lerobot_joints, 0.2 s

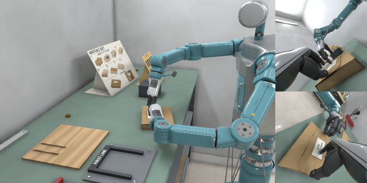R joints 96 -7 -90 52 90 -62 -27, 566 109 53, 11 -22 -97, 15 97 -20, 45, tips 15 3 124, 16 82 127, 6 44 74. L joints 38 45 -23 73 136 -67 -88, 548 243 55, 26 -72 -64, -22 60 -77, 18, tips 15 -30 124, 21 -63 126, 4 -63 126. Torso joints 256. Base. Camera 430 1319 583, 16 -92 -35, -99 -17 -1
{"right_j1.pos": 96.0, "right_j2.pos": -7.0, "right_j3.pos": -89.6, "right_j4.pos": 51.8, "right_j5.pos": 90.3, "right_j6.pos": -62.0, "right_j7.pos": -26.8, "right_grip.pos": 47, "right_thumb_x.pos": 15.3, "right_thumb_y.pos": 2.7, "right_thumb_z.pos": 124.3, "right_index_x.pos": 15.6, "right_index_y.pos": 81.8, "right_index_z.pos": 126.5, "right_middle_x.pos": 6.1, "right_middle_y.pos": 43.9, "right_middle_z.pos": 74.3, "left_j1.pos": 38.5, "left_j2.pos": 45.1, "left_j3.pos": -22.8, "left_j4.pos": 73.4, "left_j5.pos": 136.0, "left_j6.pos": -66.8, "left_j7.pos": -87.7, "left_grip.pos": 19, "left_thumb_x.pos": 15.4, "left_thumb_y.pos": -30.3, "left_thumb_z.pos": 124.4, "left_index_x.pos": 20.8, "left_index_y.pos": -63.4, "left_index_z.pos": 125.5, "left_middle_x.pos": 4.2, "left_middle_y.pos": -63.4, "left_middle_z.pos": 125.8, "t1.pos": 255.6, "forward.pos": 0.0, "left.pos": 0.0, "turn_left.pos": 0.0}

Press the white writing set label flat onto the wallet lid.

{"right_j1.pos": 97.4, "right_j2.pos": -7.1, "right_j3.pos": -88.7, "right_j4.pos": 51.9, "right_j5.pos": 90.7, "right_j6.pos": -63.8, "right_j7.pos": -26.6, "right_grip.pos": 52, "right_thumb_x.pos": 15.3, "right_thumb_y.pos": 2.8, "right_thumb_z.pos": 124.4, "right_index_x.pos": 14.6, "right_index_y.pos": 92.8, "right_index_z.pos": 125.6, "right_middle_x.pos": 6.1, "right_middle_y.pos": 43.9, "right_middle_z.pos": 74.4, "left_j1.pos": 38.9, "left_j2.pos": 46.3, "left_j3.pos": -22.3, "left_j4.pos": 75.2, "left_j5.pos": 135.9, "left_j6.pos": -66.4, "left_j7.pos": -85.6, "left_grip.pos": 30, "left_thumb_x.pos": 14.1, "left_thumb_y.pos": -20.4, "left_thumb_z.pos": 126.3, "left_index_x.pos": 20.8, "left_index_y.pos": -64.0, "left_index_z.pos": 125.7, "left_middle_x.pos": 4.2, "left_middle_y.pos": -63.5, "left_middle_z.pos": 125.8, "t1.pos": 255.4, "forward.pos": 0.1, "left.pos": 0.0, "turn_left.pos": 0.0}
